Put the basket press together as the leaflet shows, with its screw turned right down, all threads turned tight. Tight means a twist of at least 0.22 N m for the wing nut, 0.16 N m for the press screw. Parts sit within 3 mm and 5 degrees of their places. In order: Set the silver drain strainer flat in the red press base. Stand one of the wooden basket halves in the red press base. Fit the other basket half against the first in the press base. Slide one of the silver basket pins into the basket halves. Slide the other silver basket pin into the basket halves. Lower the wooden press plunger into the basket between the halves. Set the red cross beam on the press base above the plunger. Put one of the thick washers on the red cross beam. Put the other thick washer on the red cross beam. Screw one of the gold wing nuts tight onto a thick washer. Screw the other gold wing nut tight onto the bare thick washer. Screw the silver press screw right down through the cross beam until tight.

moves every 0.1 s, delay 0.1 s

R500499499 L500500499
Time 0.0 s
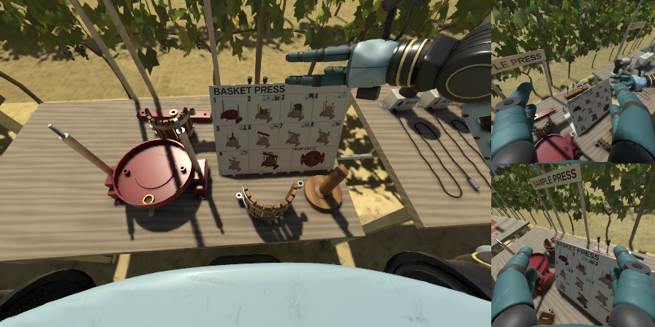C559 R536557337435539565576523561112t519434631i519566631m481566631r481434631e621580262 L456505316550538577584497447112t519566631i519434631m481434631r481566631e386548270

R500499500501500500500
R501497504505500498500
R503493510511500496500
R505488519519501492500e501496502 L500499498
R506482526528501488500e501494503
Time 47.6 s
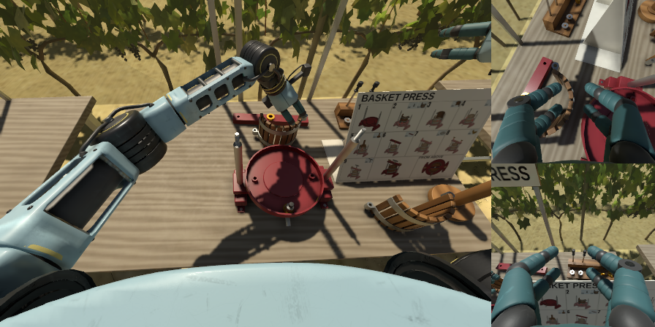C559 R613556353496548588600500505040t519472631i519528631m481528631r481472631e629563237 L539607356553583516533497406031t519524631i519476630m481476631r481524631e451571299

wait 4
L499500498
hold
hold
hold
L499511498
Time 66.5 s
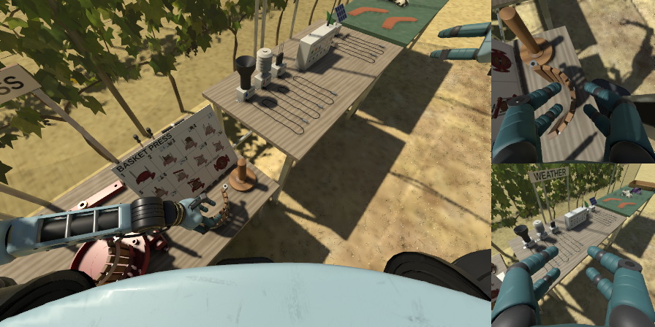C559 R614556354496547588600500505040t519472631i519528631m481528631r481472631e629562237 L474657292549583525546500411032t519524632i519476631m481476631r481524631e382580251

L498528499
L499525499t499494500i500505500m500506500r500495500
L499522498
L500519498t500494500i500505500m500506500r500495500
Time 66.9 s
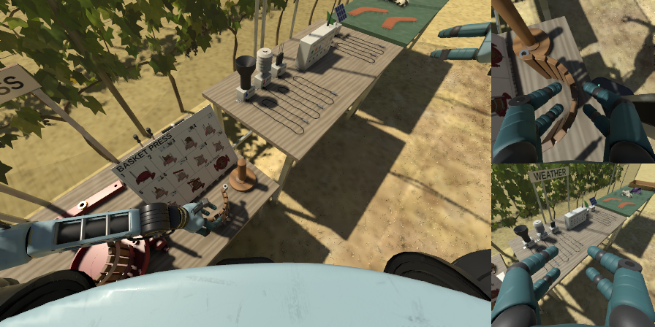C559 R614556354496548588600500505040t519472631i519528631m481528631r481472631e629562237 L474667292550583525546500411027t519521632i519478631m481479631r481522631e385584252

L499513499t500494500i500505500m500506500r500495500
Lt500494500i500505500m500506500r500495500
Lt500494500i500505500m500506500r500495500
Lt500494500i500505500m500506500r500495500
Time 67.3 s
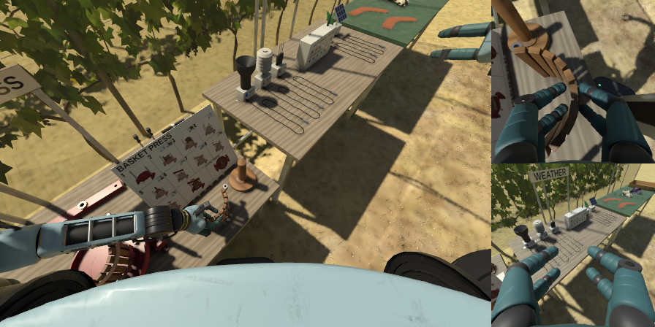C559 R614556354496547588600500505040t519472631i519528631m481528631r481472631e629562237 L474671292550583525546500411013t518513632i519483631m481486631r481516631e386587252

Lt500499499i500505500m500506500r500495500
Li500505500m500501500r500500499
Lt500497499i500501500m500503499r500498499
Lt500487495i500514494m500517492r500483493
Lt500478489i500527484m500530482r500469483
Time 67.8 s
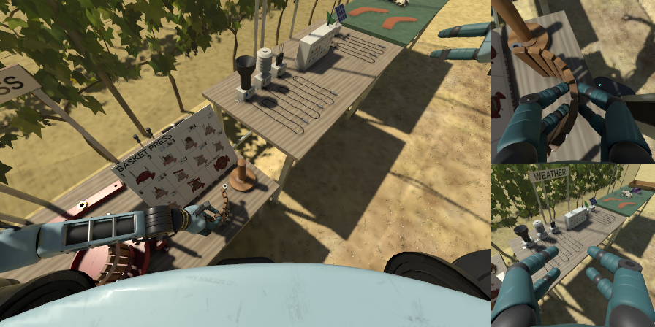C559 R614556354496548588600500505040t519472631i519528631m481528631r481472631e629562237 L474671292549583525546500411007t519512631i519488631m481488632r481515631e386587252

Lt500473484i500535475m500538473r500462475
Lr500464476
L500497499t500475485
L499486500
L497472502500499499500
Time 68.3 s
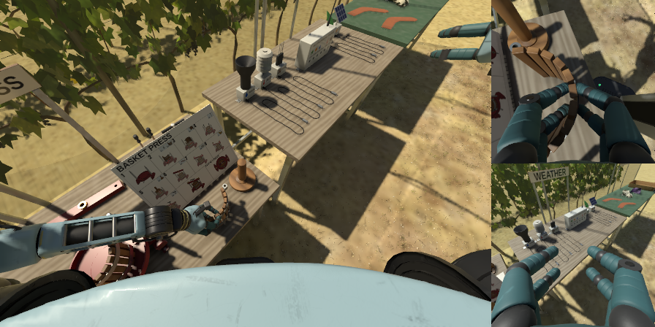C559 R614556354496547588600500505040t519472631i519528631m481528631r481472631e629562237 L474671292549583525546500411004t519509630i519489631m481490631r481512631e386587252

L491454510501497499500
L483442519500495500500
L477434527501493500500
L474432531500492500500
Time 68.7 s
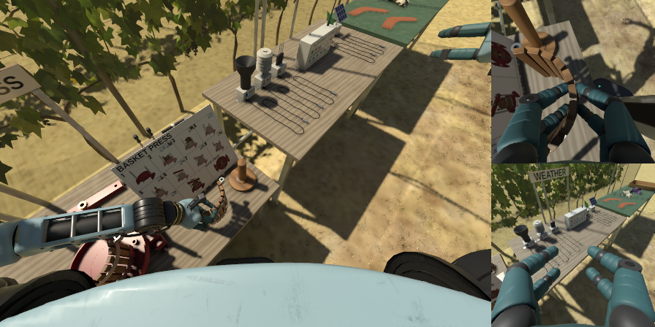C559 R614556354496547588600500505040t519472631i519528631m481528631r481472631e629562237 L471658295549583527548500413003t519509630i519489631m481490631r481512631e382579251

L473432533501491499500
L473432534501491499500
L473432534501491500500
L473432533501491500500t500476486i500535475
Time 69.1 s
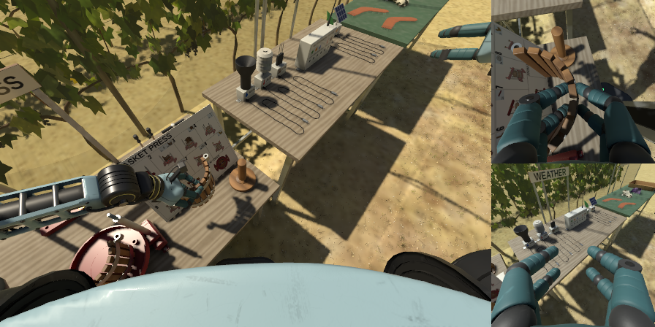C559 R614556354496547588600500505040t519472631i519528631m481528631r481472631e630562237 L462635306546583531557500418003t519509630i519489631m481490631r481512631e377566247

L472432533501489500500
L470433533501487500500
L466434533500483500500
L463437532500479499500
